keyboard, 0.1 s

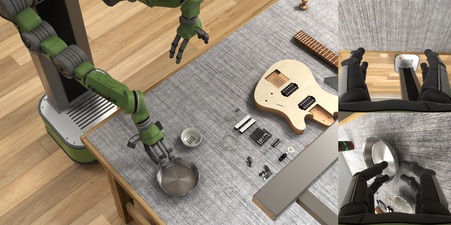R -53 1468 787, 39 81 -44, -54 58 61, 28, tips 18 -22 147, 18 22 147, -18 22 147, -18 -22 147. L 49 1330 1197, 0 100 0, -75 0 -66, 126, tips 18 74 147, 18 -74 147, -18 -74 147, -18 74 147. Camera 1523, -2 83 56, 100 2 0

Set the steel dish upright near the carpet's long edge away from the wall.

R> d2 f6 s3 thumb 0 1 0 index 0 -1 0 middle 0 -1 0 ring 0 1 0
